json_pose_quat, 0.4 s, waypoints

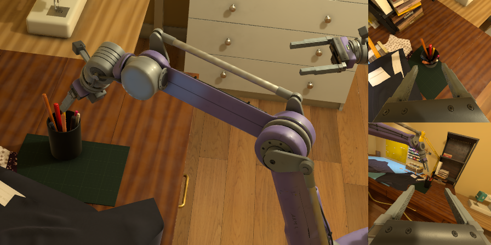R 356 -136 306, 47 88 -7, 87 -45 20, 80. L 601 388 237, 55 4 -83, 8 -100 1, 63. Camera -402 918 1225, 55 -49 -68, -62 -78 6
{"right": {"position": [0.356, -0.136, 0.306], "rotation": [0.292, -0.585, -0.438, -0.617], "gripper": 0.080}, "left": {"position": [0.601, 0.388, 0.237], "rotation": [0.009, -0.957, -0.041, -0.287], "gripper": 0.063}}

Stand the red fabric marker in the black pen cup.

{"right": {"rotation": [0.292, -0.586, -0.438, -0.616]}, "left": {"position": [0.573, 0.386, 0.251], "rotation": [0.009, -0.957, -0.042, -0.287], "gripper": 0.080}}
